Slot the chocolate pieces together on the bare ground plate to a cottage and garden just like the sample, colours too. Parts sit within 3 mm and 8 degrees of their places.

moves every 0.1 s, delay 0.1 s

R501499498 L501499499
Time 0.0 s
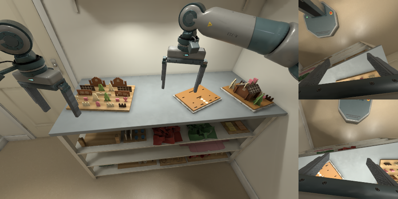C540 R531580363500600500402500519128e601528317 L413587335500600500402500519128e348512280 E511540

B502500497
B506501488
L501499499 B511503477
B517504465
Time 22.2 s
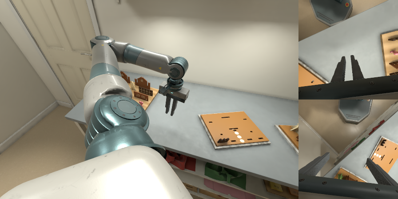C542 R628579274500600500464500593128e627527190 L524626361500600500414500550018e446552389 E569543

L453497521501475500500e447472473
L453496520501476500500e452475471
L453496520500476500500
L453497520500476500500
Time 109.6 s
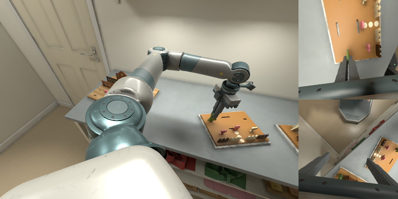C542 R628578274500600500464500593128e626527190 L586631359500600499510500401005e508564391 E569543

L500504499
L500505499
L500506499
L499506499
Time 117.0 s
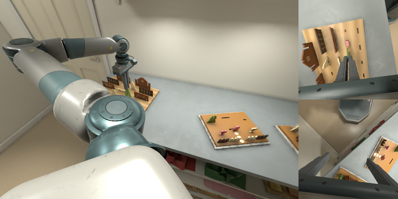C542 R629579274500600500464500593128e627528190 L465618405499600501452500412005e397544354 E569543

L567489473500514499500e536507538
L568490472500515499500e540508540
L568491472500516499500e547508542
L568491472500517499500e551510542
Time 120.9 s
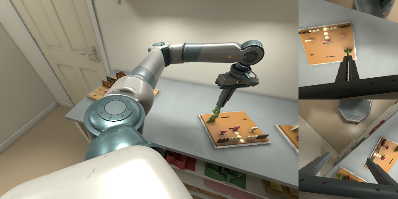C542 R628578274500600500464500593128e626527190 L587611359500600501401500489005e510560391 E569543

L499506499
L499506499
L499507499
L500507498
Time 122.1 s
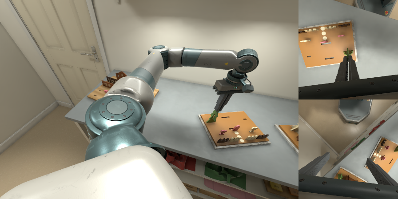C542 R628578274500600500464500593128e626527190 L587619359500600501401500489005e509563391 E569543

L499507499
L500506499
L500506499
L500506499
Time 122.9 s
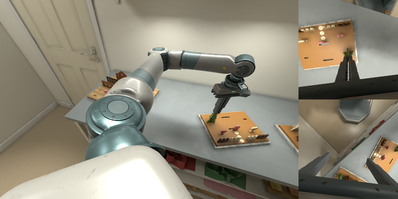C542 R628578274500600500464500593128e626527190 L587624359500600501401500489005e508565391 E569543

L500506499
L500506499
L500506499
L499505499
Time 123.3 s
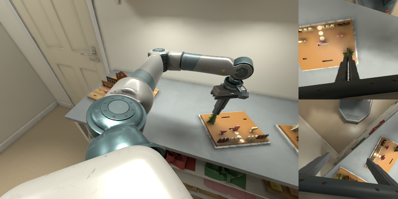C542 R628578274500600500464500593128e626527190 L587626359500600501401500489005e508566391 E569543

L499503499
hold
hold
hold
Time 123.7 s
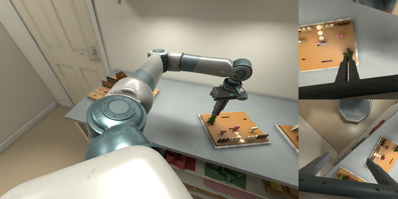C542 R628578274500600500464500593128e626527190 L587628359500600501401500489005e508567391 E569543

hold
L499500498
hold
hold
L499500498500500500513
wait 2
L499499499
L499495499
L499485499
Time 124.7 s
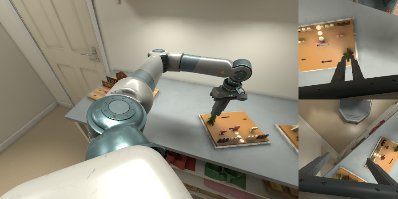C542 R628578274500600500464500593128e626527190 L587628359500600501401500489018e508567391 E569543

L495475500
L484468505501498500500
L468469511501496500500
L451477517500494500500
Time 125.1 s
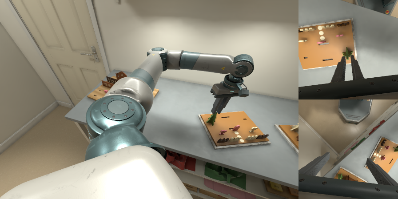C542 R628578274500600500464500593128e626527190 L585622359501600501401501489018e507564391 E569543

L439487522500492500500
L433494524500491500500
L431499525500489501500
L431500524499488501500
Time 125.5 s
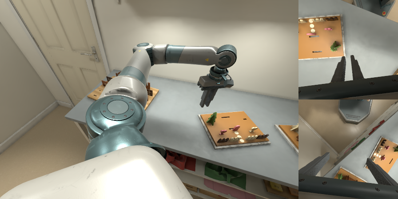C542 R628578274500600500464500593128e626527190 L568617366501600501402501481018e488561395 E569543

L431500524499487501500
L431500525500486500500
L431501525500486500500
L431501525500485501500
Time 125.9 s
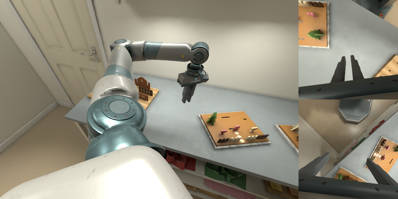C542 R628578274500600500464500593128e626527190 L546617375501600501406501467018e463556393 E569543

L430501525500485501500
L431500525500484501500e430480473
L431500525500484500500e435483469
L431500524500484500500e439484466
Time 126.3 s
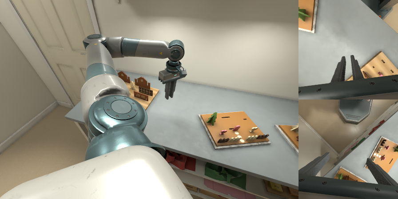C542 R628578274500600500464500593128e627527190 L523618383500600501412500452018e438549386 E569543

L431501524500484500500
L430501525500484500500
L431500525500484500500
L430500525500484501500e457486462
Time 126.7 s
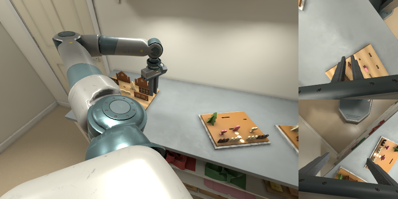C542 R628579274500600500464500593128e627527190 L501619392500600500423501437018e418544374 E569543

L431500525500485501500e461489463
L431500525500485501500e466493465
L431500525500486500500e471493467
L431501525500486500500e474496469
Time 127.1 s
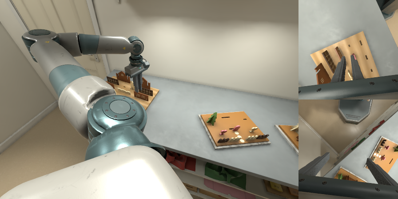C542 R628578274500600500464500593128e627527190 L478619401500600500435500424018e404540361 E569543

L430501525501487500500e478497472
L431501525501489501500e481498475
L433503524501490501500e485501480
L438506522501492501500
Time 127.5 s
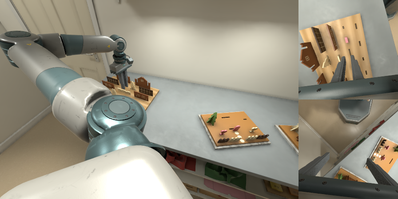C542 R628578274500600500464500593128e627527190 L456620409500600500447500415018e395538351 E569543

L448509518500493501500
L462512513
L476513508501497500500
L487509504
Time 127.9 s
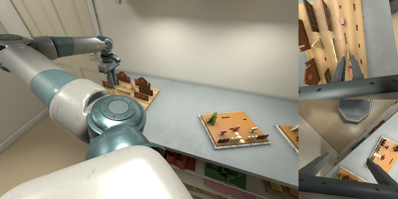C542 R628579274500600500464500593128e627527190 L438623416500600499454499411018e392539346 E569543

hold
hold
hold
hold
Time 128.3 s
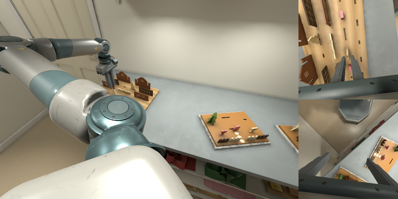C542 R628579274500600500464500593128e627527190 L435625417500600500456500410018e392540346 E569543

L500506499
L501514500
L501523500
L501527500e503514507
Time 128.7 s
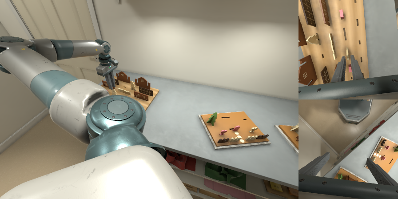C542 R628579274500600500464500593128e627527190 L435628418500600500456500410018e392541346 E569543

L500525499e502512505
L500519499e501510503
hold
hold
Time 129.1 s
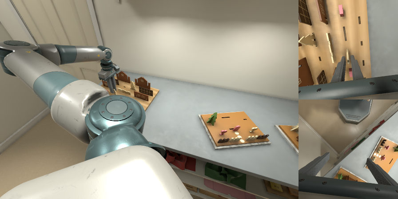C542 R628579274500600500464500593128e627527190 L435636418500600500456500410018e392544348 E569543

hold
hold
L499500499500500500482
hold
hold
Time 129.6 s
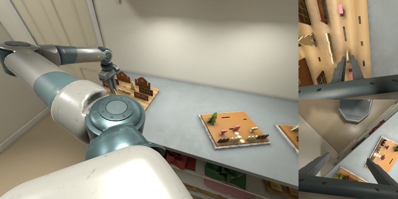C542 R628579274500600500464500593128e627527190 L435637418500600500456500410016e392545348 E569543

hold
L500495499
L500488499
L501477498
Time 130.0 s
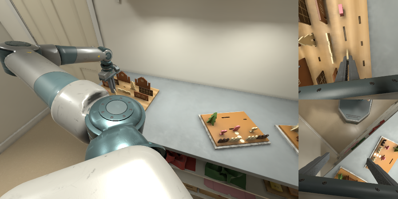C542 R628579274500600500464500593128e627527190 L435636418500600500456500410005e392545348 E569543

L503464497
L512455494e501487499
L527451491500499500500
L544457487500498500500
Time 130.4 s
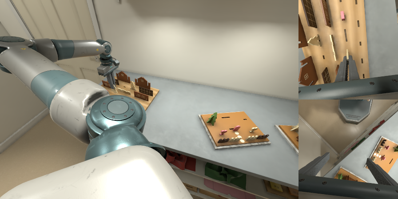C542 R628579274500600500464500593128e627527190 L438625417500600501456501410005e392541347 E569543

L558468484500497500500
L566481482500496500500e519496525
L569491480499496500500e523501530
L570497480499495499500e526506533
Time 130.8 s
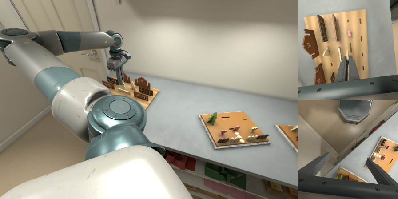C542 R628579274500600500464500593128e627527190 L456615412499600501459501409005e396537351 E569543

L570501479500495499500
L570502479500495499500
L571502479500494499500
L571503479500494499500
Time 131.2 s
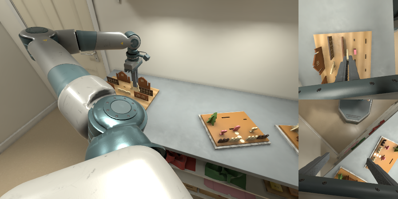C542 R628578274500600500464500593128e627527190 L479616406500600501464500407005e405538362 E569543

L571503480500494500500e547516541
L571503480500494500500e552520541
L571503480500494500500e557522540
L572502479500493499500e560522537
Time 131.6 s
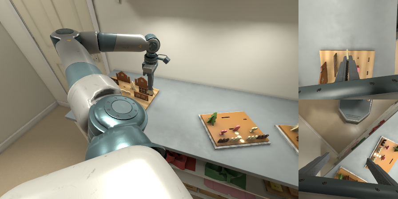C542 R628579274500600500464500593128e627527190 L503617400499600500471500404005e419542375 E569543

L571502479500493499500
L571502479500493499500
L571503480500493499500
L571503480500493499500
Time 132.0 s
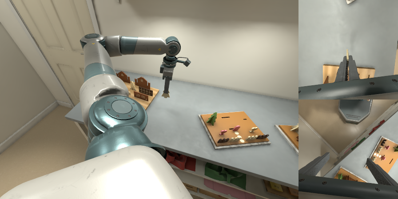C542 R628579274500600500464500593128e627527190 L526618394500600500479500402005e439549386 E569543

L571503480500493500500
L571502479500493500500
L571502479500493500500
L571502479501493499500e577517505
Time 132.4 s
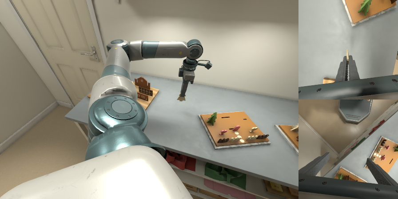C542 R628579274500600500464500593128e626527190 L550620388499600499486499401005e462557393 E569543

L571502479501493499500e574513501
L571502479501494499500
L571503480501494499500
L571503480500494499500
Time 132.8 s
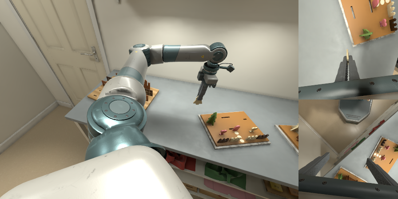C542 R628579274500600500464500593128e626527190 L573621381499600500494500400005e487562394 E569543

L571503480500494499500
L571502479500494499500
L571502479501494499500
L571502480501495499500
